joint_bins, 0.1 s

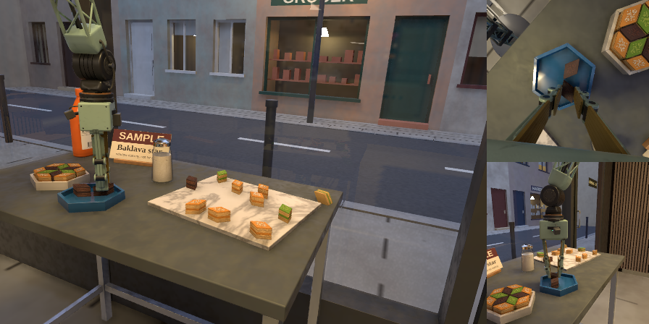R joints -16 36 118 0 26 -112, 668 183 57, 0 0 -100, 79 62 0, 32. Torso joints 223. Base. Camera -41 -590 420, 88 39 -28, 42 -91 5

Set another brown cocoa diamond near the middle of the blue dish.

128 128 128 128 128 128 55 128 128 128 128
